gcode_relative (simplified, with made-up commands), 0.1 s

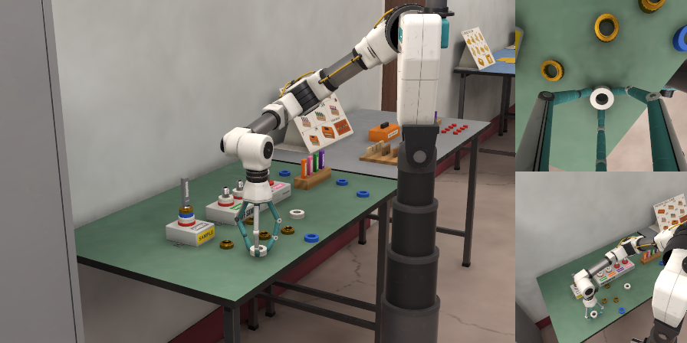R 428 29 17, 1 0 -100, -90 44 -1, 41, tips 0 -25 199, 24 15 199, -24 14 199. Base. Camera 181 1844 795, 13 -95 -29, -99 -13 -2

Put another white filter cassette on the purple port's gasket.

G91 G1 X3.1 Y-17.3 Z9.2 A0.0 B0.0 C0.0 S26.3
